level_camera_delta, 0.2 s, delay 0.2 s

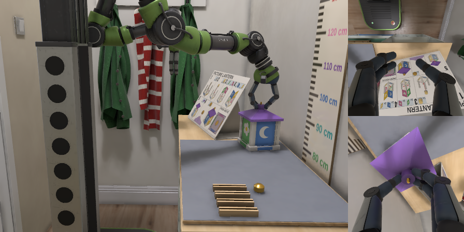R 340 217 1132, -2 99 12, -95 -6 31, 17, tips 0 -15 144, 12 20 146, -12 19 146. L 5 115 1420, 1 100 0, 10 0 99, 41, tips 0 30 145, 12 -28 147, -12 -28 146. Base. Camera 395, 0 23 97, 100 -1 0

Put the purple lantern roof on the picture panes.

R500501500500500500519t500487501i500510500m500510500 L500500500500500500499t500499500i500500500m500500500 B500500500
